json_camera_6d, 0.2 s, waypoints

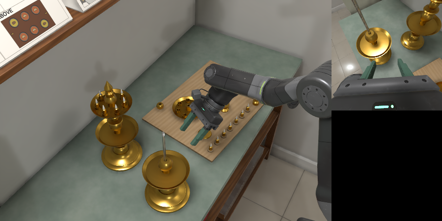R 78 81 1195, -55 76 36, -45 -62 64, 62. Base. Camera 1912, -4 -70 -72
{"arm": {"position": [0.078, 0.081, 1.195], "rotation": [-0.709, -0.189, -0.679, -0.447, -0.625, 0.640], "gripper": 0.062}, "base": [0.000, 0.000, 0.000]}

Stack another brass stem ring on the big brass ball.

{"arm": {"position": [0.100, 0.059, 1.240], "rotation": [-0.757, -0.269, -0.596, -0.294, -0.675, 0.677], "gripper": 0.063}, "base": [0.000, 0.000, 0.000]}
